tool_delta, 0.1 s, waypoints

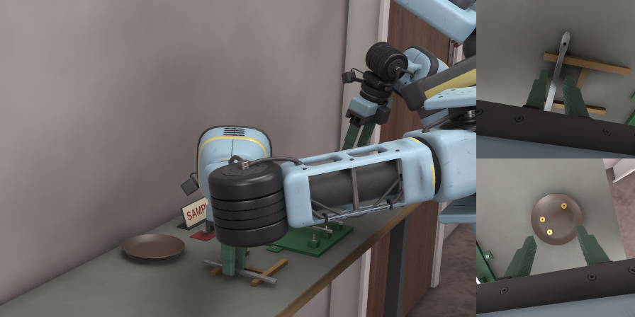R 276 452 1737, -24 95 17, 60 1 80, 60. L 6 549 1272, 0 100 0, 54 0 84, 24. Base. Camera 570, 1 27 96, 100 -3 0

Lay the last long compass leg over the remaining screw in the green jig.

R500499499500500500500 L500500499500500501476 B500500500
